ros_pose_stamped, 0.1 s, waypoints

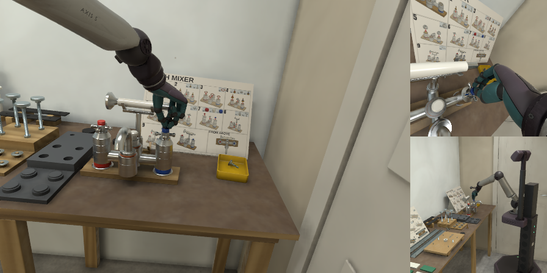R 643 -9 172, 6 3 -100, 89 -46 4, 0, tips 16 45 122, 25 56 126, 6 55 123, -10 41 64, -22 40 57. Base. Camera 35 -284 407, 90 23 -36, 29 -95 12
pose: {position: {x: 0.6430, y: -0.0088, z: 0.1725}, orientation: {x: 0.853, y: 0.520, z: 0.035, w: 0.003}}
gripper: {position: 0.0000}
thumb: {thumb_x: 0.0158, thumb_y: 0.0446, thumb_z: 0.1217}
index: {index_x: 0.0248, index_y: 0.0563, index_z: 0.1258}
middle: {middle_x: 0.0059, middle_y: 0.0550, middle_z: 0.1232}
ring: {ring_x: -0.0096, ring_y: 0.0411, ring_z: 0.0636}
little: {little_x: -0.0218, little_y: 0.0400, little_z: 0.0574}
base: {forward: 0.0000, left: 0.0000, turn_left: 0.000}

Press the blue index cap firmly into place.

pose: {position: {x: 0.6438, y: -0.0087, z: 0.1748}, orientation: {x: 0.853, y: 0.520, z: 0.031, w: 0.005}}
gripper: {position: 0.0381}
thumb: {thumb_x: 0.0150, thumb_y: 0.0164, thumb_z: 0.1240}
index: {index_x: 0.0238, index_y: 0.0693, index_z: 0.1258}
middle: {middle_x: 0.0059, middle_y: 0.0720, middle_z: 0.1252}
ring: {ring_x: -0.0096, ring_y: 0.0411, ring_z: 0.0656}
little: {little_x: -0.0217, little_y: 0.0401, little_z: 0.0584}
base: {forward: -0.0001, left: -0.0007, turn_left: 0.000}
